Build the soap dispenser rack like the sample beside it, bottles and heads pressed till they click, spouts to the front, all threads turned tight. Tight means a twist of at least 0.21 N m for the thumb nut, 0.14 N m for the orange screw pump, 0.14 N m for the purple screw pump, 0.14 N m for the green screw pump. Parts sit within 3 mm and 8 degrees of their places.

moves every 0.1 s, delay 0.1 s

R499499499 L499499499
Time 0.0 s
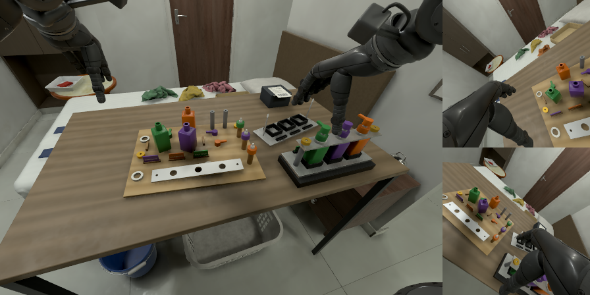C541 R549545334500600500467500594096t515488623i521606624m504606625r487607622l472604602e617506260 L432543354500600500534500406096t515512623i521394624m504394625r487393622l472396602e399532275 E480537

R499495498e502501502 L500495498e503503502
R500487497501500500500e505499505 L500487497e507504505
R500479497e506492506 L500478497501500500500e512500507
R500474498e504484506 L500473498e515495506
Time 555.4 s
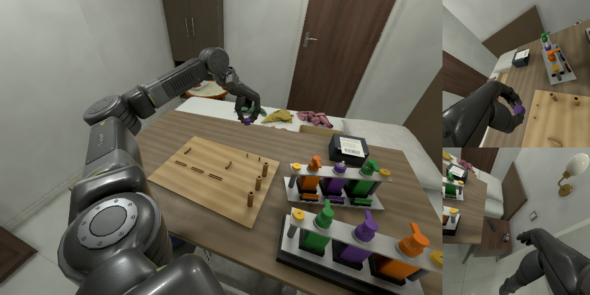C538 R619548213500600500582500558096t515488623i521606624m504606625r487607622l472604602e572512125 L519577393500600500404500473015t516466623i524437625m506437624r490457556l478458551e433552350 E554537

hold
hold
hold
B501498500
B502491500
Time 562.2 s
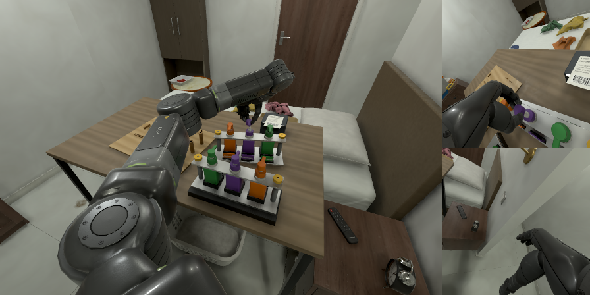C538 R619549213500600500582500558096t515488623i521606624m504606625r487607622l472604602e571511125 L525589411500600500564500423015t515466623i523436625m506436624r490457556l478458551e471554358 E554537

L500499499
Le499496500
hold
hold
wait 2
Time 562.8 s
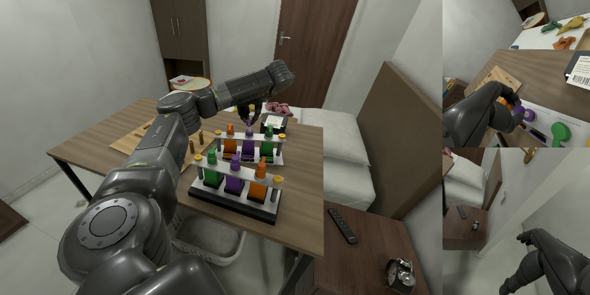C538 R619549213500600500582500558096t515488623i521606624m504606625r487607622l472604602e571511125 L525589411500600500564500423015t515466623i523436625m506436624r490457556l478458551e471553358 E554537

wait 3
L501501499501502500500
L502502498502504500500
L502503497502505500500
L502504497502504500500
L501505498502503500500
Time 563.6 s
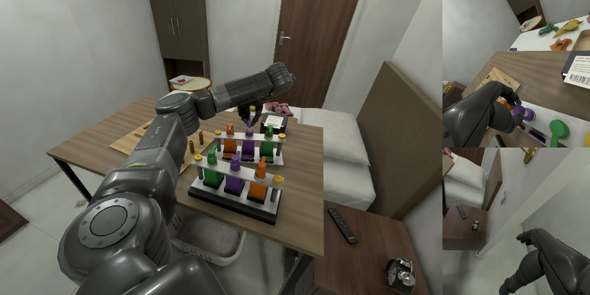C538 R619549213500600500582500558096t515488623i521606624m504606625r487607622l472604602e571511125 L526590410500600502560502420015t515466623i523436625m506436624r490457556l478458551e469554358 E554537

L501505499
L500504500
L500503500
Lt501475489i499516494m500513494
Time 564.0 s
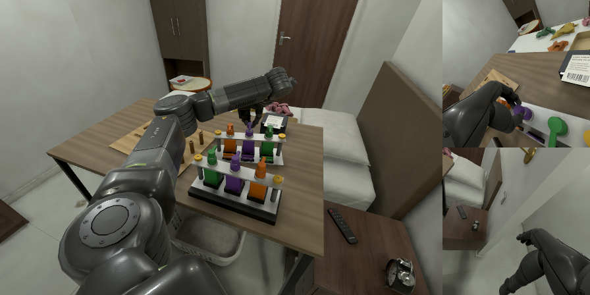C538 R619549213500600500582500558096t515488623i521606624m504606625r487607622l472604602e572512125 L526592410500600504558503419015t515466623i523436625m506436624r490457556l478458551e468555358 E554537

hold
hold
L500504500
L500507500
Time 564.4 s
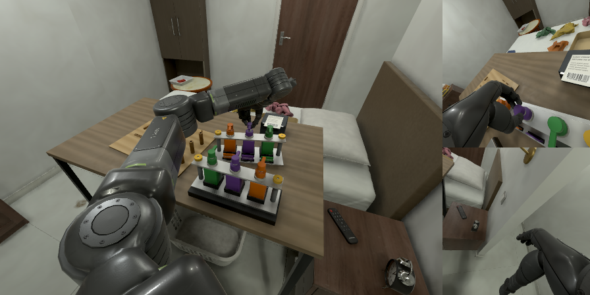C538 R619549213500600500582500558096t515488623i521606624m504606625r487607622l472604602e572512126 L526593410500600504558503419015t514466623i524437625m506436624r490457556l478458551e468555358 E554537

L500510500
L500511500t504474489m500512495
hold
hold
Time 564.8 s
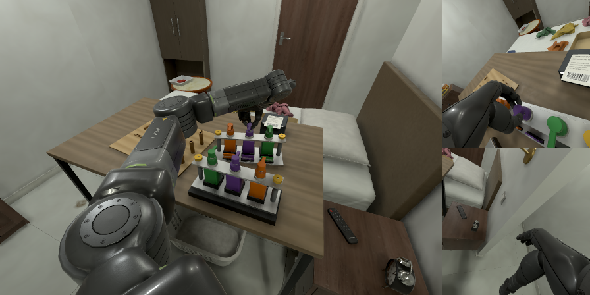C538 R619549213500600500582500558096t515488623i521606624m504606625r487607622l472604602e572512126 L526594410501600505558503419015t513466623i524438625m507436624r490457556l478458551e468556359 E554537

hold
L500508501498498501500t504480492i497512496m499510496
L500506501498497501500t504483494i497510497m499508497
L501504501499495501500t504486496i497509498m499507498
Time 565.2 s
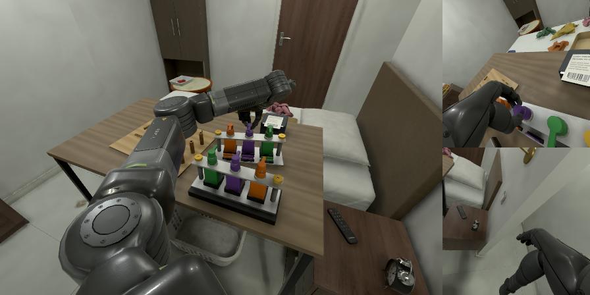C538 R619549213500600500582500558096t515488623i521606624m504606625r487607622l472604602e572512126 L526594410500600504559503419015t514467623i524438625m507436624r490457556l478458551e468556359 E554537

L501502500499493500500t504488497i498508498m500506499
L500501500499493500500t504489497i499507498m500505499
L500501500499495500500t503492498i499505498m500504499
L500501500500497500500t501497499i500502499m500501499
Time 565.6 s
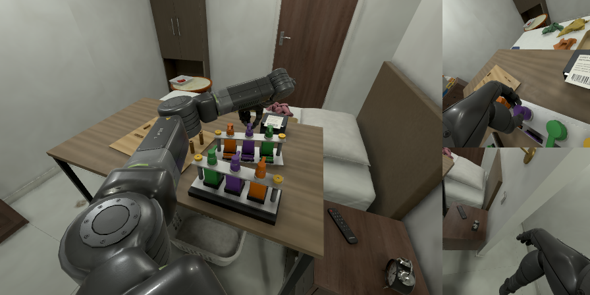C538 R619549213500600500582500558096t515488623i521606624m504606625r487607622l472604602e572512126 L526594410500600504565503424016t514468624i523437625m507436624r490457556l478458551e471555358 E554537

Lt499500500i500499500m500499500
Lt500501500m500499500
Lt500501500i499498500m500498500
Lt500502500i499497500m500498500
